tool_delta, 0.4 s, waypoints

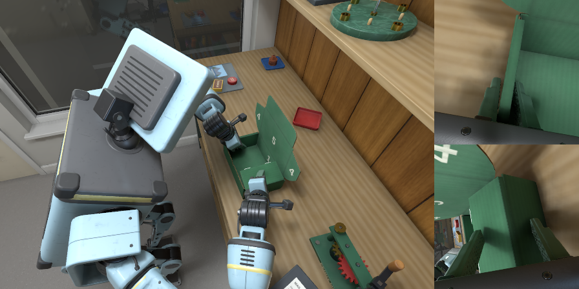R 132 738 430, 27 56 79, 18 77 -61, 65. L 74 790 649, 50 83 23, 27 11 -96, 18. Base. Camera 816, -3 77 64, 100 4 0

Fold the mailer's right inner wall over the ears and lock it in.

R498500509476501486475 L497502506500502500499 B500500500
